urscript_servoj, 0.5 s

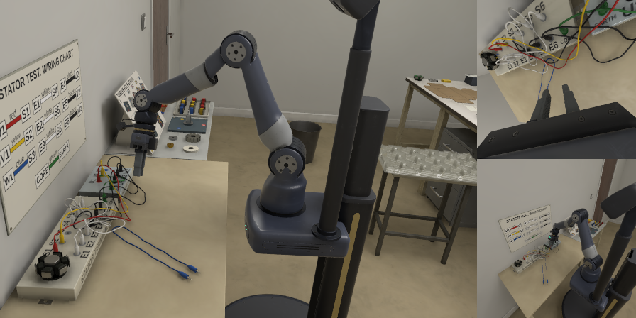R joints 10 34 86 27 63 -19, 526 8 164, 8 40 -91, -6 -91 -40, 26. Torso joints 508. Base. Camera 274 1225 794, -4 -91 -42, -100 2 7
servoj([0.1781, 0.5937, 1.4969, 0.4742, 1.0940, -0.3316])
rq_move(194)
set_torso([0.508])
set_base([0.000, 0.000, 0.0000])

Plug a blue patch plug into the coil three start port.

servoj([-0.0544, 0.6385, 1.4770, 0.4794, 1.3143, 0.2347])
set_base([0.000, 0.000, -0.0002])
